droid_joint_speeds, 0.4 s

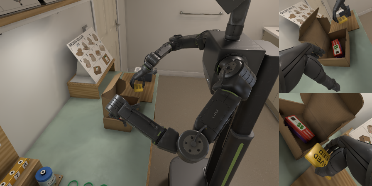R joints 60 54 -79 120 39 -64 55, 487 -148 981, 0 0 -100, 95 30 0, 50, tips 13 8 104, 18 72 105, 3 71 105, -11 69 102, -23 67 92. L joints 43 49 -39 94 91 -70 -30, 519 197 1021, -11 -16 -98, -50 86 -9, 81, tips 13 10 103, 18 -89 104, 3 -89 106, -11 -90 102, -24 -88 86. Torso joints 819. Base. Camera 346 826 1599, 11 -82 -56, -99 -13 -1

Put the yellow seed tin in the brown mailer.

[0.07, -0.70, -0.08, -0.31, -0.17, -0.31, 0.24, 0.56, 0.000, 0.000, 0.000, 0.000, 0.000, 0.000, 0.000, 0.000, 0.000, 0.000, 0.000, 0.000, 0.000, 0.000, 0.000, 0.00, 0.00, 0.00, 0.01, 0.00, 0.00, 0.00, 0.00, 0.000, 0.000, 0.000, 0.000, 0.000, 0.000, 0.000, 0.000, 0.000, 0.000, 0.000, 0.000, 0.000, 0.000, 0.000, 0.000, 0.000, 0.000, 0.000]
